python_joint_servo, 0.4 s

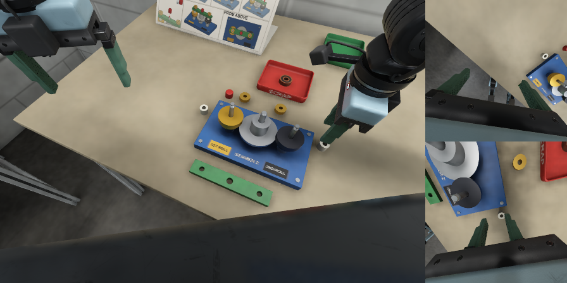R joints 130 65 -92 132 -83 92 9, 388 -272 84, -1 -1 -100, 85 -53 0, 38. L joints 139 39 -88 108 -73 98 -110, 469 164 185, 0 0 -100, 0 -100 0, 110. Torso joints 344. Camera 201 -9 407, 50 -6 -86, -13 -99 0
right.servo_j([2.272, 1.132, -1.612, 2.300, -1.454, 1.612, 0.156])
right.gripper.move(0.038)
left.servo_j([2.434, 0.685, -1.541, 1.881, -1.267, 1.710, -1.921])
left.gripper.move(0.110)
torso.move(0.344)

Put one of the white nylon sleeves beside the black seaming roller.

right.servo_j([2.179, 1.208, -1.655, 2.305, -1.573, 1.549, 0.084])
